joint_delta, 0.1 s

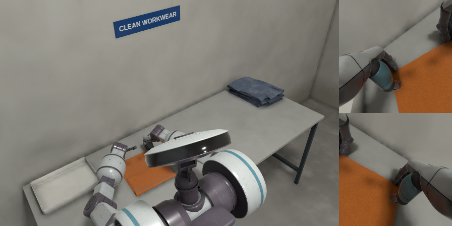R joints 52 29 -36 68 28 -58 26, 867 -313 824, 0 0 -100, 100 -9 0, 40, tips 21 28 153, 30 88 155, 6 88 154. L joints 65 3 -60 52 21 -58 45, 881 -90 823, -1 -1 -100, -100 6 1, 40, tips 22 -28 153, 30 -88 155, 6 -88 155. Torso joints 550. Base. Camera -426 368 2176, 68 -45 -58, -58 -81 -4

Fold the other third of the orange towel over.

R499498500495499505499499t500500500i501500500m500500500 L499497500493499505499499t500500500i500499500m500500500 B500500500
